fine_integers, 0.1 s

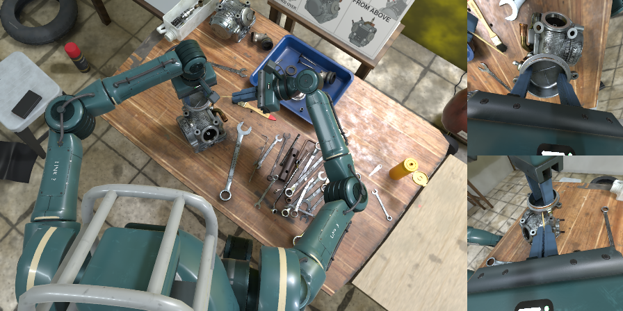R 552 -84 182, -7 88 -48, 100 8 1, 1. L 545 31 162, 0 1 -100, -54 84 1, 47. Base. Camera 76 -118 1098, 31 2 -95, 12 -99 2
55183,-8406,18177,-14860,-16198,-8917,142,54497,3144,16210,-8791,30093,156,4652,0,0,0

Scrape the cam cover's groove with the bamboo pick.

55120,-8268,18080,-14864,-16188,-8934,14,54510,3181,16244,-8821,30086,144,4952,-3,-4,0
